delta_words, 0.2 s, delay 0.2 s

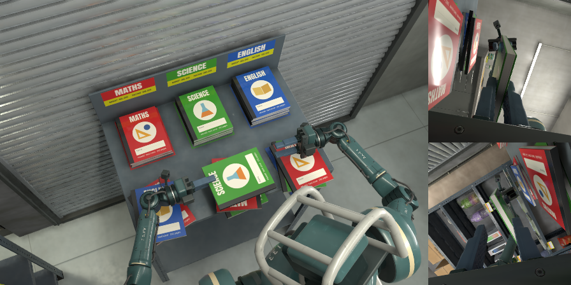R 240 1284 613, -95 5 -30, 13 96 -25, 36. L 16 1292 507, 93 0 38, 0 -100 0, 12. Base. Camera 2302, 2 90 45, 100 -2 0

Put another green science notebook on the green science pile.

R left 36 down 6 near 31 tipaway 14 ccw 5 tipleft 8 L up 1 tipaway 0 close 12 B500500500
